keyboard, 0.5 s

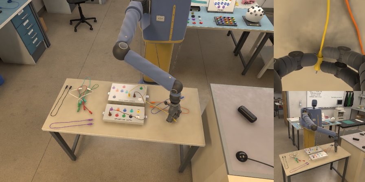R 285 1232 747, 9 99 -9, 69 0 72, 5, tips 0 -15 158, 15 13 159, -15 12 159. Base. Camera 1249, 0 77 64, 100 0 0

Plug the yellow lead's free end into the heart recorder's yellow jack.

> r16 x5 thumb 0 4 -1 index 0 -3 -1 middle 0 -3 -1
